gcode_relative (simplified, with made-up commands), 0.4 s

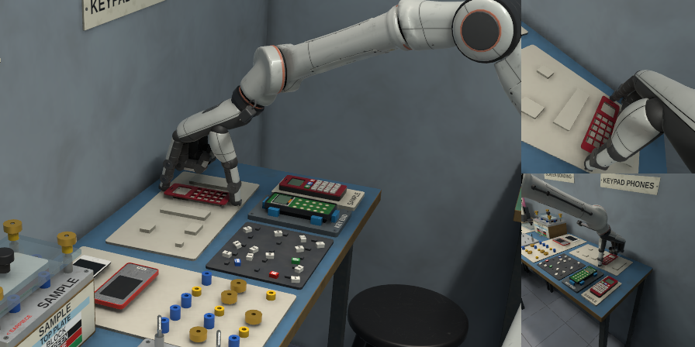R 814 -53 25, 2 0 -100, 99 14 2, 89, tips 22 -8 177, 21 141 178, 9 62 106, -14 57 94, -30 56 84. Base. Camera 42 1292 705, 40 -83 -38, -89 -45 5

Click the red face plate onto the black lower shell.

G91 G1 X0.0 Y0.0 Z0.0 A0.0 B0.0 C0.0 S71.6
M100 (thumb) 0.2 3.0 1.2
M100 (index) 0.1 -4.3 1.7
M100 (middle) 0.0 0.0 -3.1
M100 (ring) 0.2 -0.2 -1.5
M100 (little) -1.0 -0.1 -2.3
